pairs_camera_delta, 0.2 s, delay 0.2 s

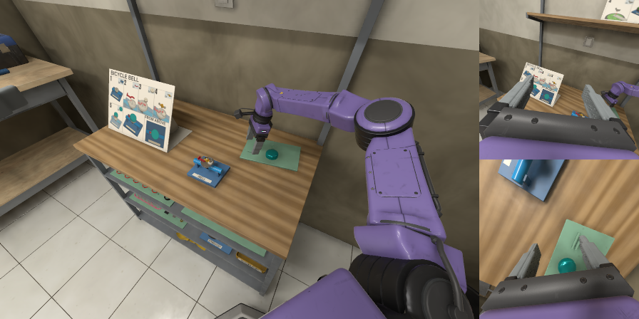R 53 -64 767, -20 67 72, -23 -74 63, 76. L -381 -93 271, 7 -66 74, 100 7 -3, 94. Base. Head -25 46. Camera 611, 0 -70 -72

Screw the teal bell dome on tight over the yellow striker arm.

R: position x=+76 y=-4 z=+35 rotation rx=+0.3 ry=-3.5 rz=-18.1 grip=+13 | L: position x=+0 y=+0 z=+0 | base forward=+0 left=+0 turn_left=+0.0
